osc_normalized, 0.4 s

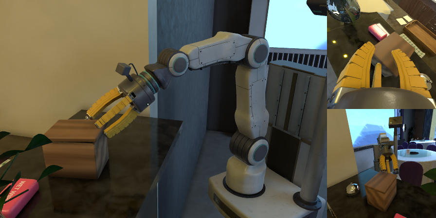R 581 -4 131, 85 -1 -53, 26 -87 43, 48. Camera 756 613 427, -46 -80 -38, -87 50 0

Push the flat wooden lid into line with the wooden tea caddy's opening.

[0.021, -0.016, 0.001, 0.000, 0.003, -0.010, 0.07]
